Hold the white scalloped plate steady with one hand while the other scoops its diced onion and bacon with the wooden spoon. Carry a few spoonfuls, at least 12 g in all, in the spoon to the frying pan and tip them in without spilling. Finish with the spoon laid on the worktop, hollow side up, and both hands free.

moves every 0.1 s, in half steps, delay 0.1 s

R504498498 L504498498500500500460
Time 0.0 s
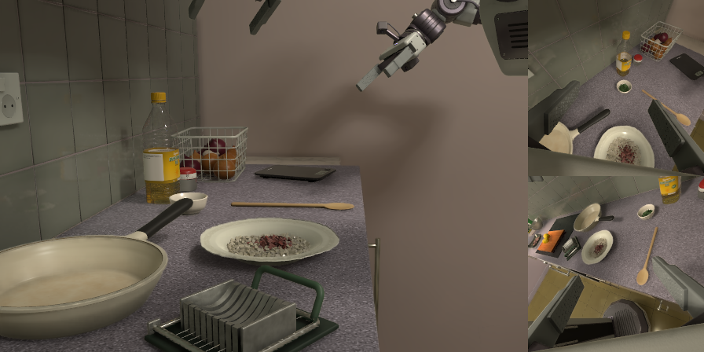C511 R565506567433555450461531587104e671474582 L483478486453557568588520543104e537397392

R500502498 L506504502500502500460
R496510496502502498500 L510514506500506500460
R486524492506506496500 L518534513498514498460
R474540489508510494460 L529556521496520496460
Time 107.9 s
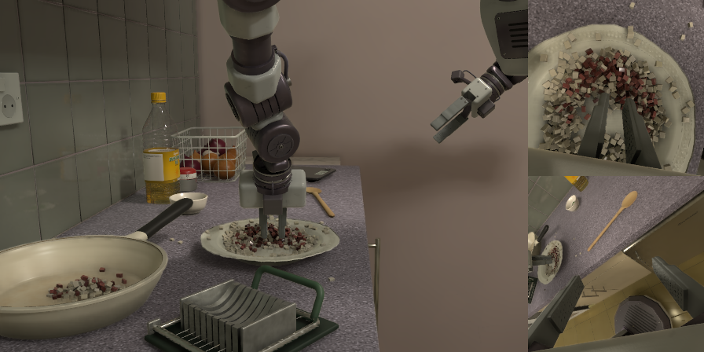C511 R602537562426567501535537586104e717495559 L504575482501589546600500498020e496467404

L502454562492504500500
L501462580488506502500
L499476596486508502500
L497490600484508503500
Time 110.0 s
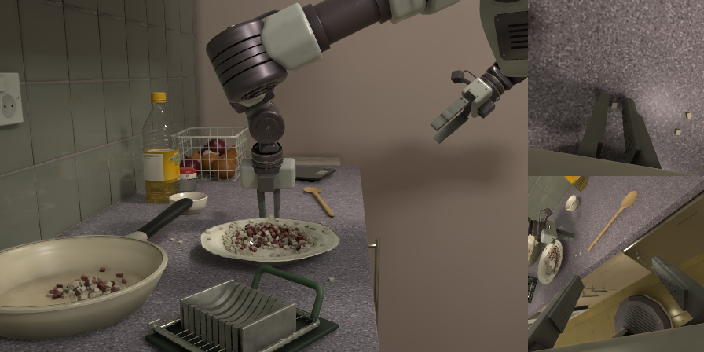C511 R602537562426567501535537586104e717495559 L503582524503596527599500489020e495496447

L502508498
hold
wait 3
L500494498
L500486496
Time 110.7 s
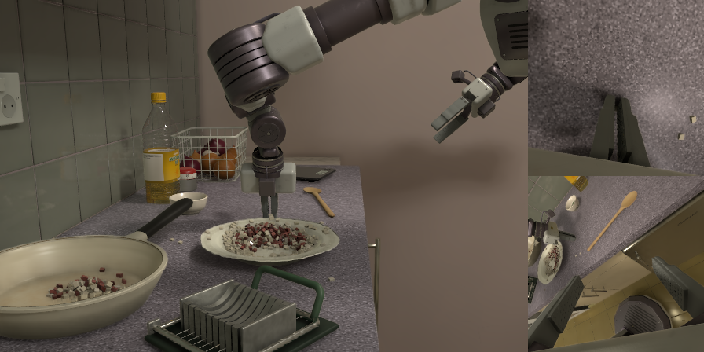C511 R602537562426567501535537586104e717495559 L503583524503596527600500490006e495497447

L500470490
L501456482
L501454472
L501458468
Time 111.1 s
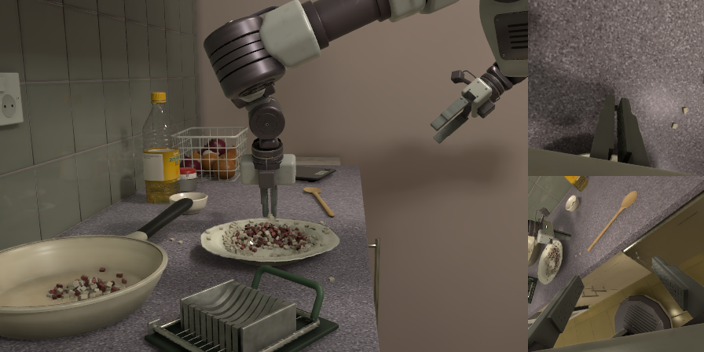C511 R602537562426567501534537586104e717495559 L503577522503596527600500490006e494494445

L499470470
L499480480
hold
hold
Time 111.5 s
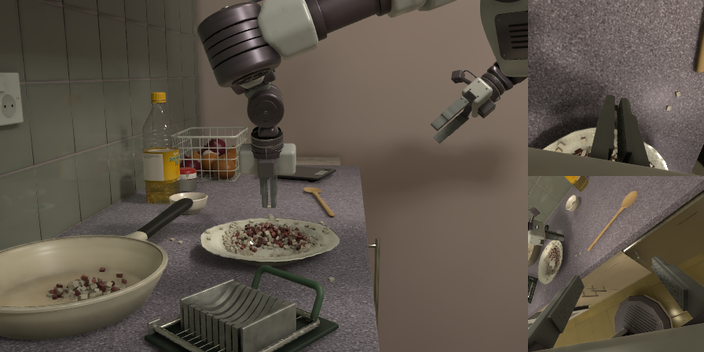C511 R602537562426567501535537586104e717495559 L503572517503596527600500490006e492490440

L502498500
hold
hold
hold
hold
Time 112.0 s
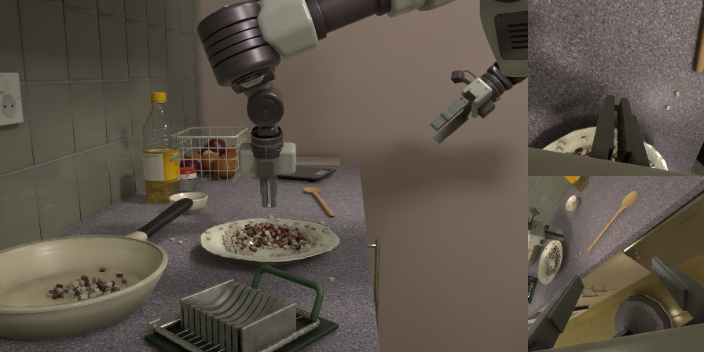C511 R602537562426567501535537586104e717495559 L503572517503596527600500490006e492490440

hold
hold
hold
hold
L502496488502498500500
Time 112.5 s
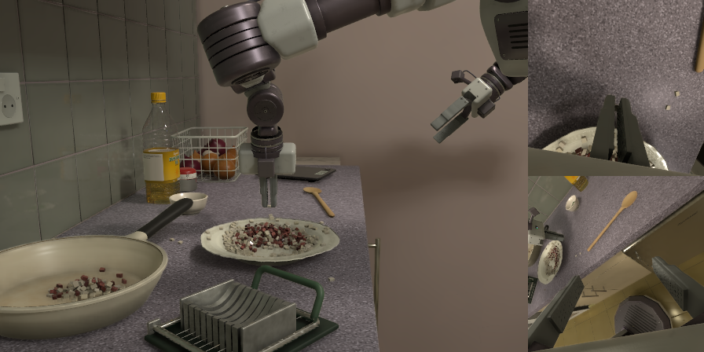C511 R602537562426567501535537586104e717495559 L503572517503596527600500490006e492490440

L501494472506496500500
L502490448510492502500
L501484426512488502500
L503480404516484499500
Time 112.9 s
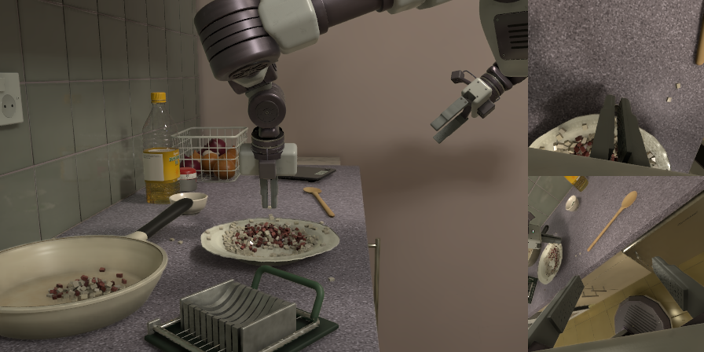C511 R602537562426567501534537586104e717495559 L503571511501595531600501494006e492488433

L502482394518482499500
L504496398518482499500
L505512410516484499500
L502530430512488500500
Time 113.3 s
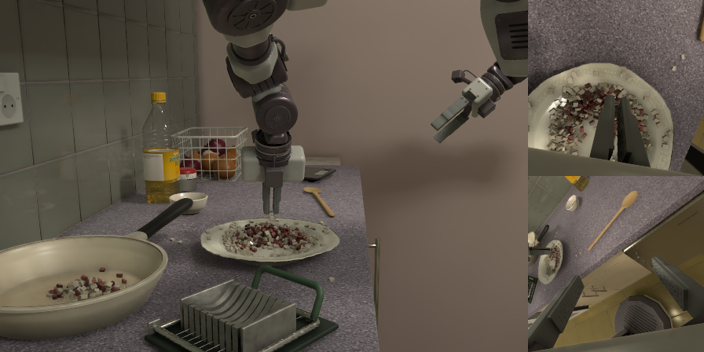C511 R602537562426567501534537586104e717495559 L503569491497591541600501506006e494473410

L500540450508490500500
L501538468506494500500
L501528478506496500513
L502514488
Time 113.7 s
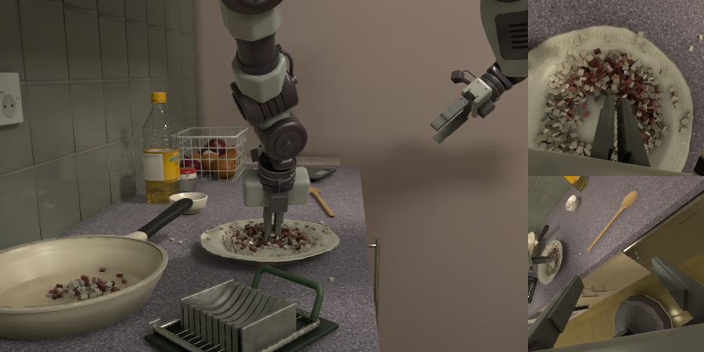C511 R602537562426567501535537586104e716495559 L503576482494589546599500512006e496468404

hold
hold
hold
hold
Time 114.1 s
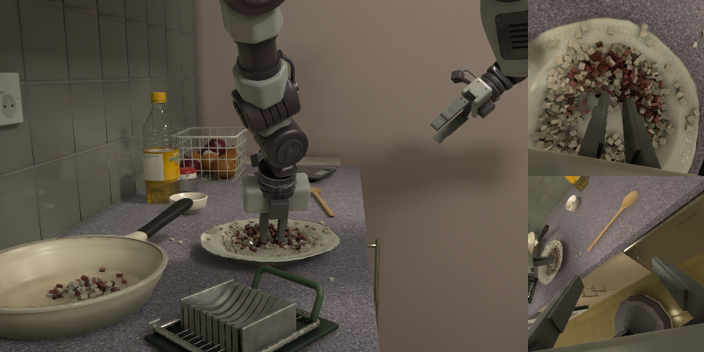C511 R602537562426567501534537586104e716495559 L503578481494588547599500513019e496468404

L502496500
L506490504498498500500
L510478512498496500500
L521462527496494498500
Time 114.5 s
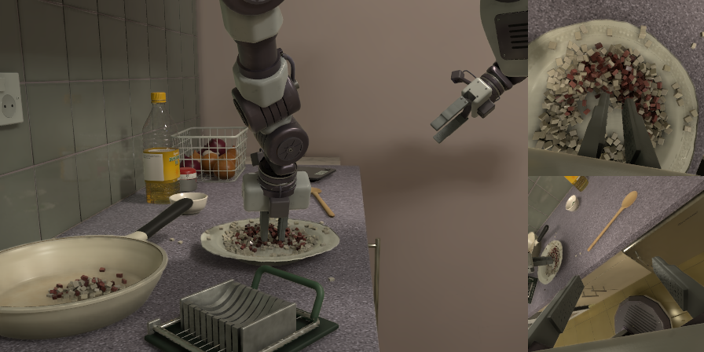C511 R602537562426567501535537586104e716495559 L503577481494588546599500513019e496468404

L529450541494490498500
L542454563492484496500
L553466580488480496500
L559482592486478496500
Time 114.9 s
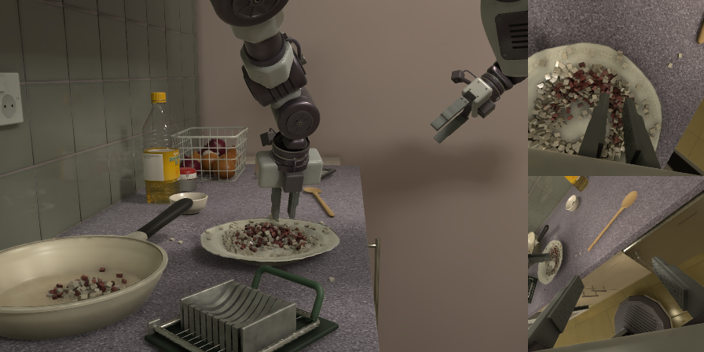C511 R602537562426567501535537586104e716495559 L510568491492590542598498521019e495471407

L559494596486478496500e490608660
L561504598486478496500e495578690
L559508594486478498500e501540700
L553520580488480498500e512516676
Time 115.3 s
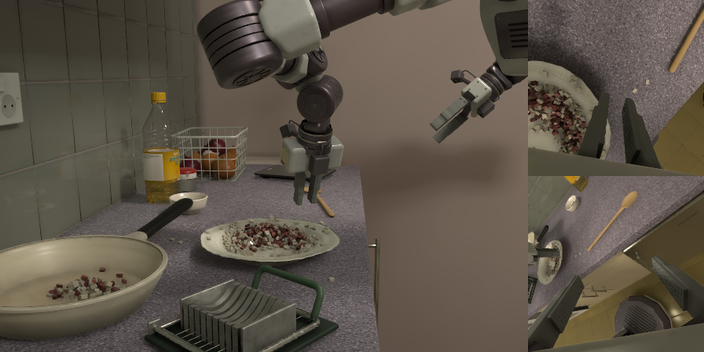C511 R602537562426567501535537586104e716495559 L521568510490594532593498536019e493490434

L544528565490484498500e519502637
L531530541492488498500e517502591
L519522523e514500556
L508512508498496500500
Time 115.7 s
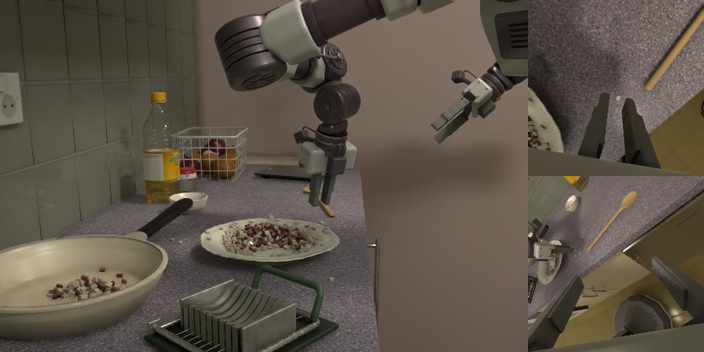C511 R603537562426567501535537586104e717495559 L529573522487596525589500545019e496492462

hold
hold
hold
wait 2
L500500498
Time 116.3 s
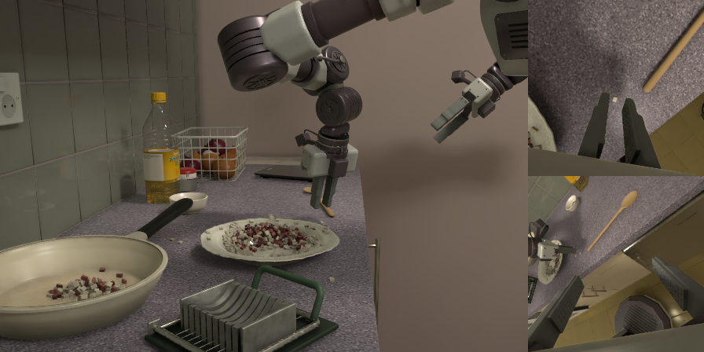C511 R602537562426567501535537586104e717495559 L529574523487596525589500546019e496492466

hold
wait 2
L500508498
L500518498e500500500
L500530500e500500502
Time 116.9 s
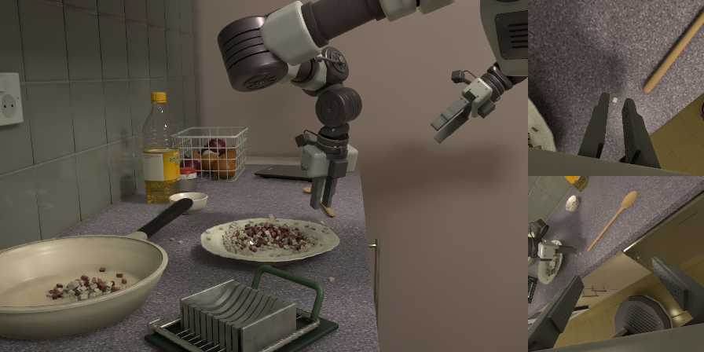C511 R602537562426567501534537586104e717495559 L529575523487596525589500546019e497493465

L500534502e502506500
L502534502
L502526500500500500488
L502514500
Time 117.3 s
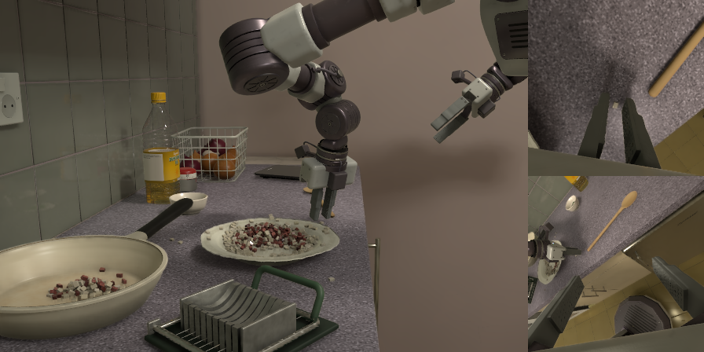C511 R602537562426567501535537586104e717495559 L529581523487596524589500546019e497494465

L500508498
hold
hold
hold
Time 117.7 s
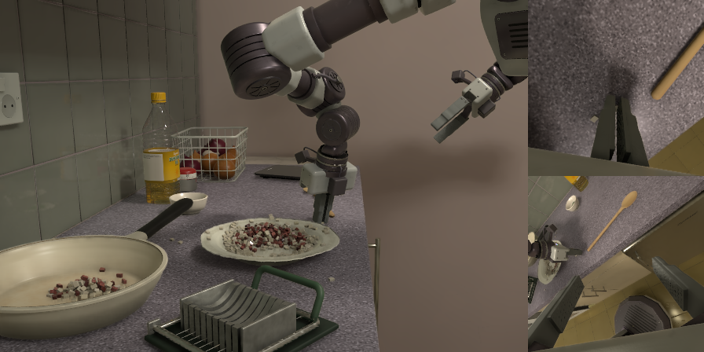C511 R602537562426567501534537586104e717495559 L529583523487596524589500546005e498495465

hold
L500492496
L500484494
L498468488
L495458478
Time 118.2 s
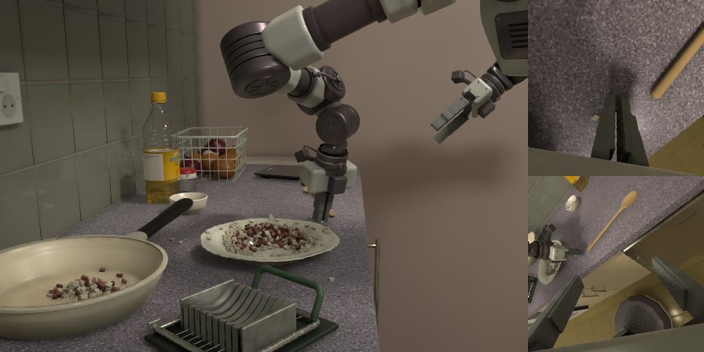C511 R602537562426567501535537586104e717495559 L529582523487596524589500546005e497495465

L491454466e477462481
L489460460e477458479
L489472464e481464481
L493482476
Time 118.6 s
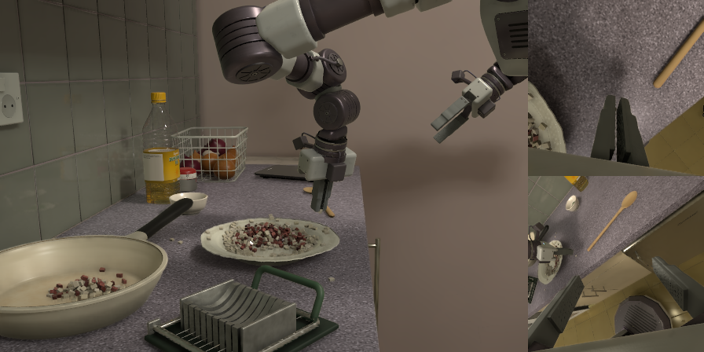C511 R602537562426567501534537586104e717495559 L527574518487596525589500546005e494488462

hold
hold
hold
hold
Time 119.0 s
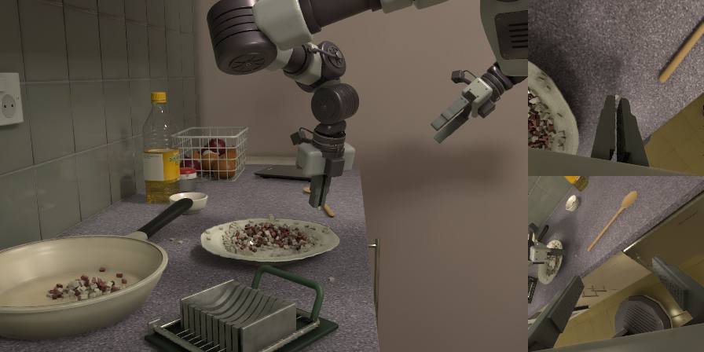C511 R602537562426567501535537586104e717495559 L526572515487596525589500546005e493485460

hold
hold
hold
hold
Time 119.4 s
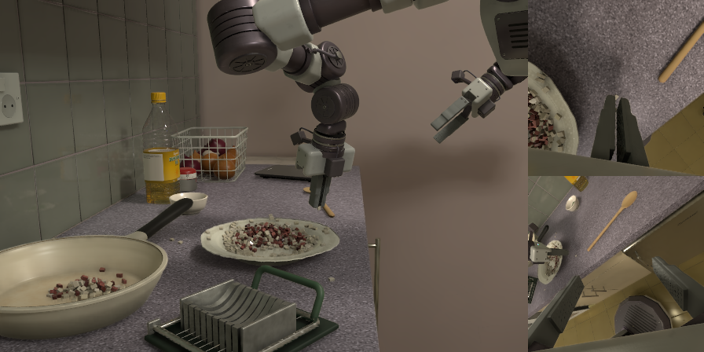C511 R602537562426567501535537586104e717495559 L526572515487596524589500546005e493486460

hold
hold
hold
L496496490502502500500
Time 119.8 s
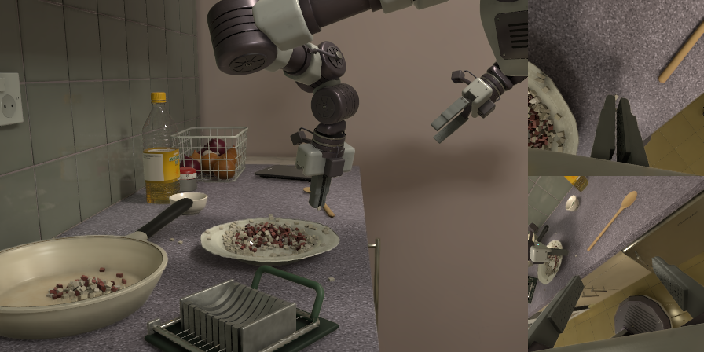C511 R602537562426567501535537586104e717495559 L526572515487596524589500546005e493486460

L489494480504504500500
L475492461506510502500
L466490447508514502500
L454486430512518504500
